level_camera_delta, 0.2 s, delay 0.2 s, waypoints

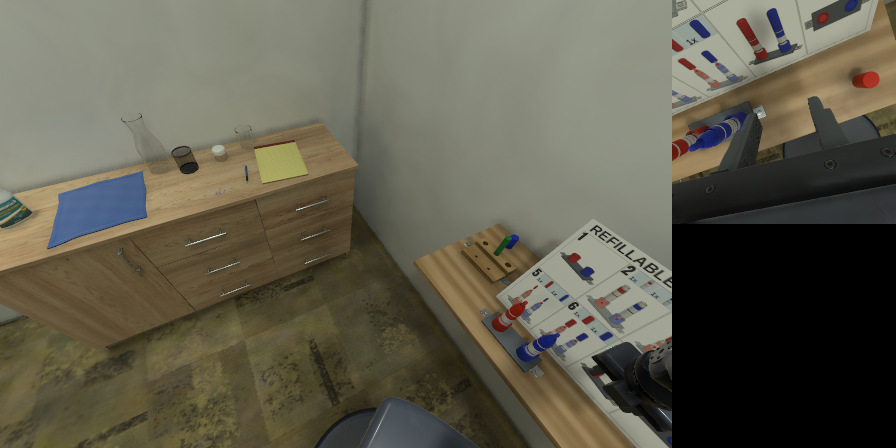R 508 576 104, 31 94 12, 33 1 -94, 50. Base. Camera 732, 0 75 66, 100 0 0

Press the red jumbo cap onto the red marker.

R533554418499531501500 B500500500
